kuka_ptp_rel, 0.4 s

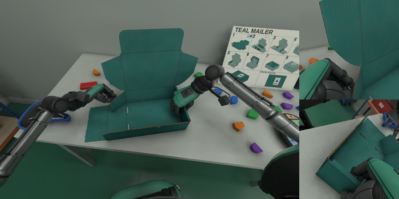R joints 20 53 -19 109 82 -84 -64, 404 -238 35, 3 -11 -99, -2 99 -11, 3, tips 17 37 124, 24 55 124, 4 54 124, -12 53 121, -27 55 110. L joints 24 34 -29 105 58 -45 17, 512 50 62, 0 -59 -81, -93 31 -22, 0, tips 15 -44 124, 22 -53 126, 4 -51 125, -13 -51 121, -28 -53 109. Torso joints 242. Base. Head -13 44. Camera 130 -16 509, 61 -16 -78, -22 -97 3

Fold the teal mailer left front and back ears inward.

R: PTP_REL {A1 0.07, A2 -0.61, A3 -1.40, A4 -0.76, A5 -1.85, A6 0.46, A7 -0.32}
R: GRIP(0.0)
L: PTP_REL {A1 -13.26, A2 -14.92, A3 -3.07, A4 12.75, A5 -50.36, A6 -3.66, A7 10.47}
L: SET_thumb({thumb_x 3.2, thumb_y -26.3, thumb_z -15.1})
L: SET_index({index_x -1.6, index_y 14.0, index_z -7.0})
L: SET_middle({middle_x 0.4, middle_y 7.1, middle_z -4.6})
